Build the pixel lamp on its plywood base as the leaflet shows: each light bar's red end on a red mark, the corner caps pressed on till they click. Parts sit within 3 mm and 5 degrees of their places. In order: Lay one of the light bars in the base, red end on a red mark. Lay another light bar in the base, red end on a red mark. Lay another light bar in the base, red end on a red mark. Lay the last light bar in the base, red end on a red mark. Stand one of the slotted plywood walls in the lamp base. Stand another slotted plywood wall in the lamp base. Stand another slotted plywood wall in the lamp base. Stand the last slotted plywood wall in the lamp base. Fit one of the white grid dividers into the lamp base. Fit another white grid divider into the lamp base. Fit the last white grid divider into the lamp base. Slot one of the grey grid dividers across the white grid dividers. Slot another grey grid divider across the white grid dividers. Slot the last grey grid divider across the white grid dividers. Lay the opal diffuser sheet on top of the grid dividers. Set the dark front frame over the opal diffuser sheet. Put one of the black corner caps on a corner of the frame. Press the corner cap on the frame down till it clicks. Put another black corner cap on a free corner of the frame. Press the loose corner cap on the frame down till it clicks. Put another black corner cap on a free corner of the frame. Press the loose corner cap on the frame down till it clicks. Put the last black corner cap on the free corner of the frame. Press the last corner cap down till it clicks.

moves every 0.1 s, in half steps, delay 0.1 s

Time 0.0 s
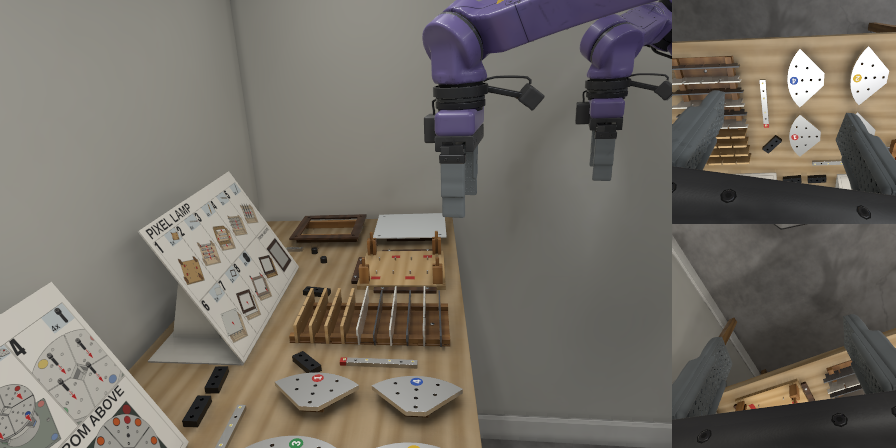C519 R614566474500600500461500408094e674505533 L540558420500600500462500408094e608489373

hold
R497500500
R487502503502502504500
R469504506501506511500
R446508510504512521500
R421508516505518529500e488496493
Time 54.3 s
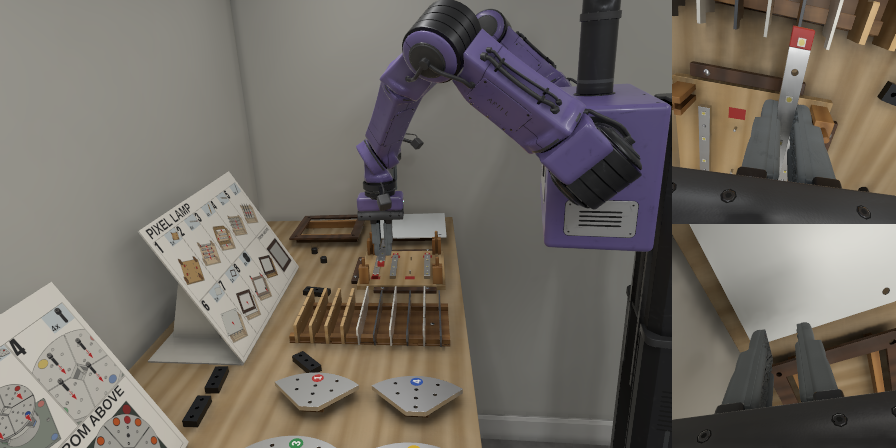C519 R532605610500600500467500406023e597501587 L519611509500600499401500516013e539504446

L577512618e526522598
L561536596
L544560569
L524578537
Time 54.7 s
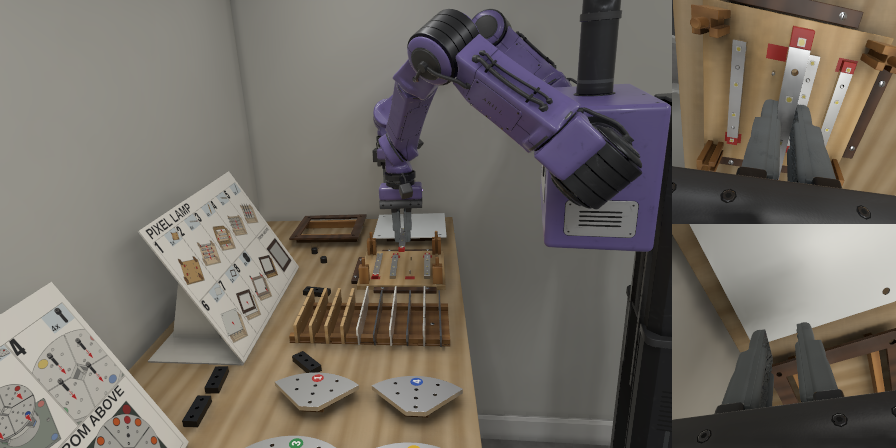C519 R532605610500600500467500406023e597501587 L531612528500600499401500516013e543507463

L509578515
L499564502
L498550499
L498530499
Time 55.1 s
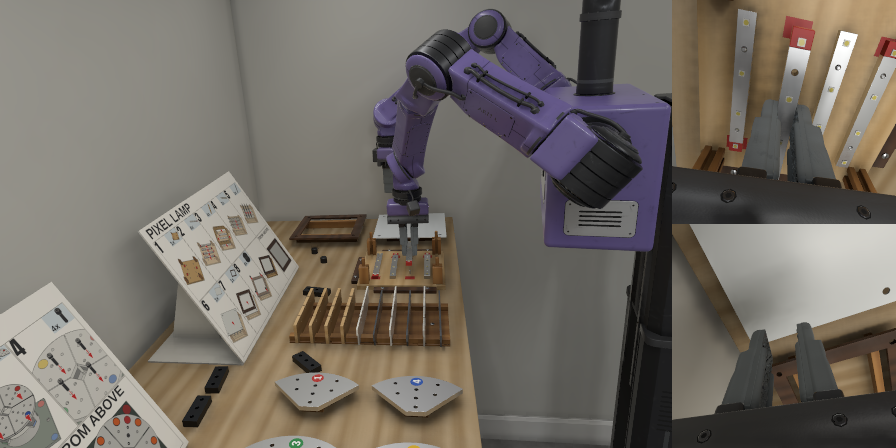C519 R532605610500600500467500406023e597501587 L535625533500600500401500516013e543514471

hold
hold
hold
L500500497500502500500
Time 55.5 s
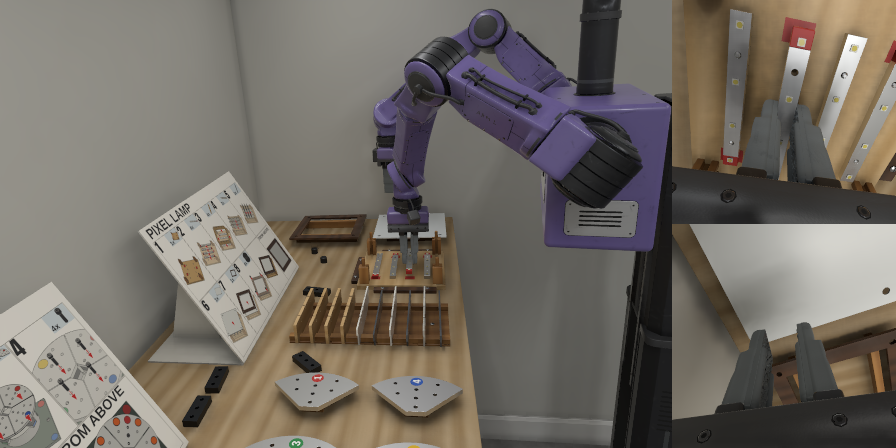C519 R532605610500600500467500406023e597501587 L534629533500600500401500516013e542516473

L503502497503502500500
hold
L501502498
hold
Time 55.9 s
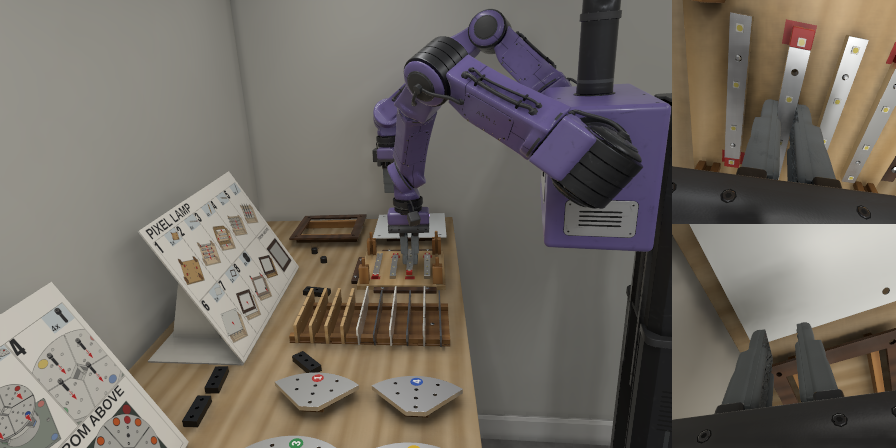C519 R532605610500600500467500406023e597501588 L535629533500600501402500517013e542516472

hold
L500502500
L502504501
L502506501
L500508500
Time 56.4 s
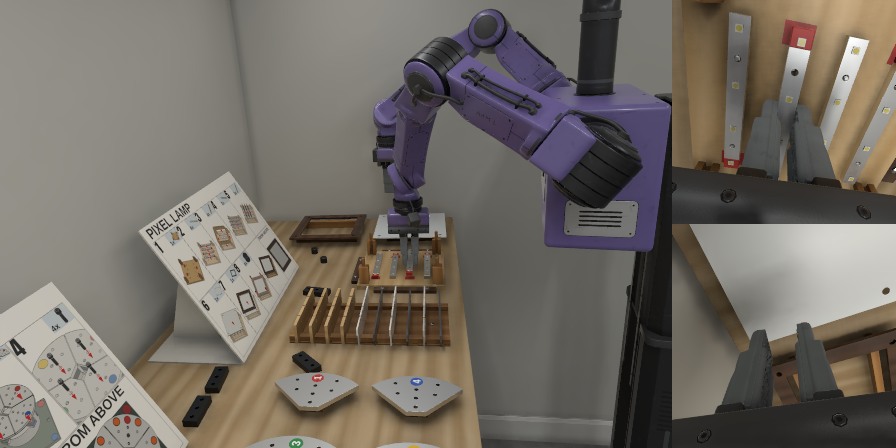C519 R532605610500600500467500406023e597501588 L535629533500600501401500517013e542516472

L500510500
L500510500
L500510500
L500508500
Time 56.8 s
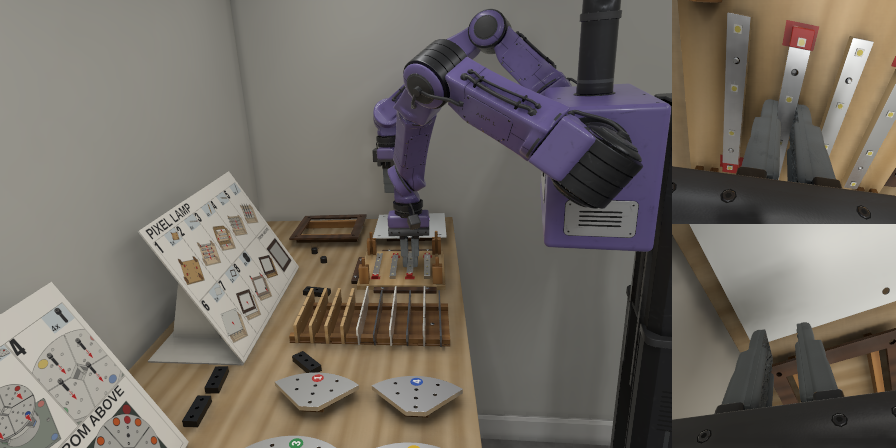C519 R532605610500600500467500406023e597501588 L535631533500600501401500517013e542517473

hold
hold
L500504500503500500510
hold
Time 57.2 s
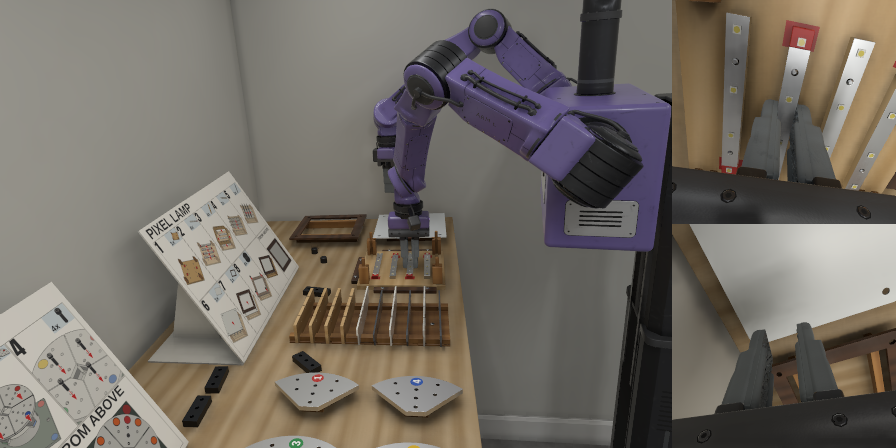C519 R532605610500600500467500406023e597501587 L535631533500600501401500517013e542517473

hold
L500500500500500500500
hold
hold
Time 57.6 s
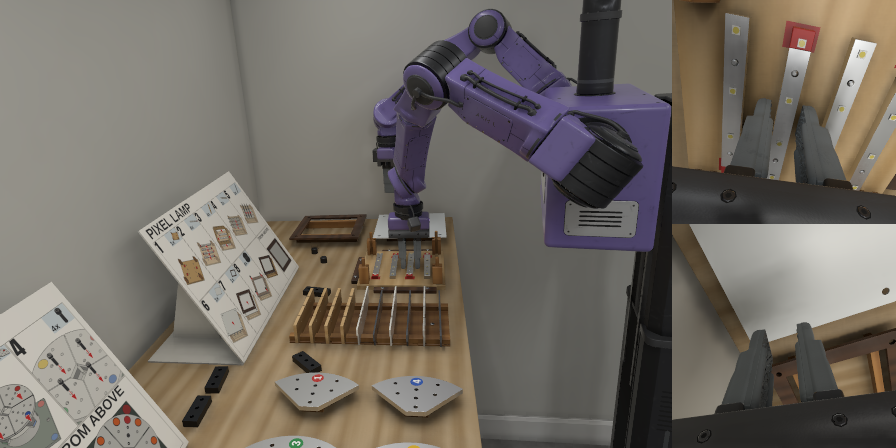C519 R532605610500600500467500406023e597501587 L535632533500600501401500517023e542517473

hold
L500478500
L500454500
L497416497
